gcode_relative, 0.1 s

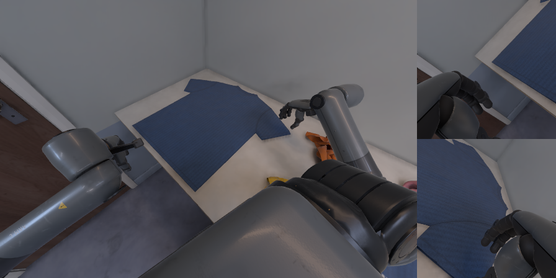R 322 -587 896, 0 -1 -100, 98 -22 0, 49, tips 17 14 124, 27 80 125, 6 80 125, -16 80 121. L 456 71 944, 0 1 -100, -100 -3 0, 46, tips 17 -16 124, 26 -78 125, 6 -79 125, -16 -80 121. Base. Head -31 52. Camera 115 -40 1349, 53 -32 -78, -52 -85 0

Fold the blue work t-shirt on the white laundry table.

T1 G91 G1 X-0.1 Y0.6 Z-2.2 A0.1 B0.0 C-0.4 S50.0
T2 G91 G1 X-4.4 Y-16.2 Z-5.5 A0.0 B0.0 C0.0 S49.8
